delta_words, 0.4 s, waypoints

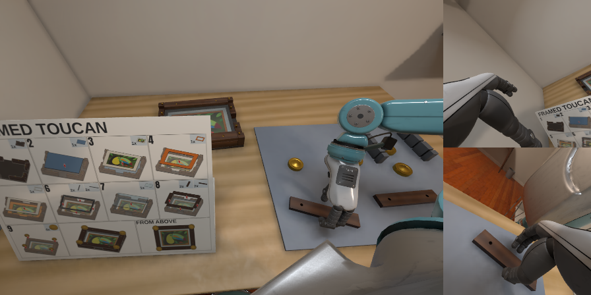R 249 424 175, 0 100 0, -30 0 -96, 42, tips 15 18 124, 24 75 125, 7 75 125. L -297 -25 77, -15 95 27, 44 31 -84, 96, tips 15 12 123, 21 -106 124, 4 -106 125. Base. Head -28 49. Camera 458, 0 75 66, 100 0 0

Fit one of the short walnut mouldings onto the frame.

R down 11 tipaway 0 close 1t500500500i500500500m500500500 B500500500
